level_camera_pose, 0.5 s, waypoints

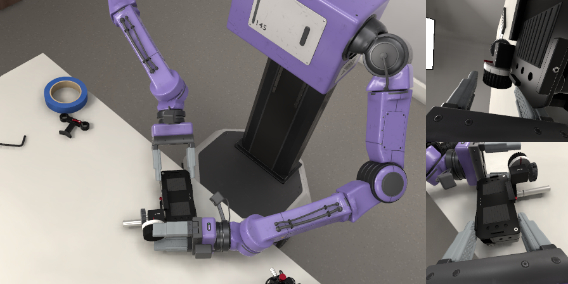R 57 1025 666, 15 54 -83, -98 0 -18, 70. L 29 1019 496, -99 9 -5, 9 100 3, 64. Camera 1840, 12 79 60, 99 -14 0
R514756416515554417402500482070 L507755374401509495509600503064

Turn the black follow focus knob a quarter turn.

R515756416515553417402500482090
